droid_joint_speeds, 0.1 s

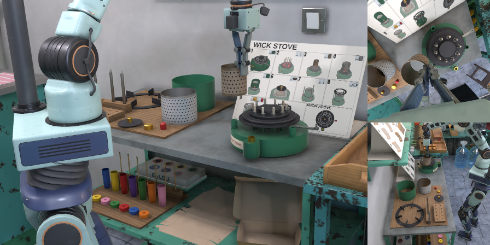R joints -37 34 -29 85 17 66 -18, 551 157 1090, 0 -1 -100, 39 -92 1, 2. Torso joints 427. Base. Camera -43 -1182 1408, 27 91 -31, 95 -30 -5

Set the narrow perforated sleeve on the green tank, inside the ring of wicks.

[0.47, 0.19, 0.02, -0.36, 0.04, 0.17, -0.37, 1.00, 0.000, 0.000, 0.000, 0.00]
